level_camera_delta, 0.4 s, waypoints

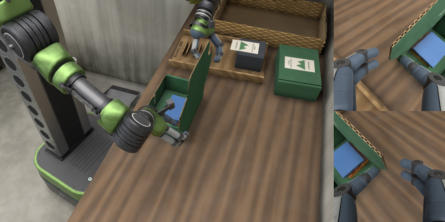R 29 719 574, 63 71 31, 44 1 -90, 38, tips 0 -28 146, 12 27 147, -12 28 146. L 156 718 905, 26 71 -66, -93 0 -36, 37, tips 0 28 145, 12 -26 147, -12 -26 146. Base. Camera 1687, 0 74 67, 100 0 0

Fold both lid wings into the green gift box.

R508499532500501501492t500504500i500497500m500496500 L488500475500500502489t500491498i500507499m500506499 B500500500
